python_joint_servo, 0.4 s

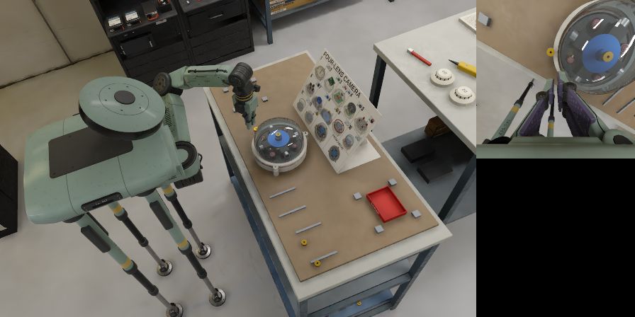R joints -87 112 53 120 -129 -107 100, 524 98 173, 0 0 -100, 55 -84 0, 6. Torso joints 597. Base. Camera 304 -905 1312, 9 60 -80, 94 -32 -14
arm.servo_j([-1.512, 1.951, 0.924, 2.092, -2.248, -1.874, 1.744])
arm.gripper.move(0.006)
torso.move(0.597)
base.move(0.000, 0.000, 0.000)

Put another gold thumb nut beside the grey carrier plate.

arm.servo_j([-1.270, 2.013, 0.903, 2.104, -2.312, -1.833, 1.372])
arm.gripper.move(0.014)
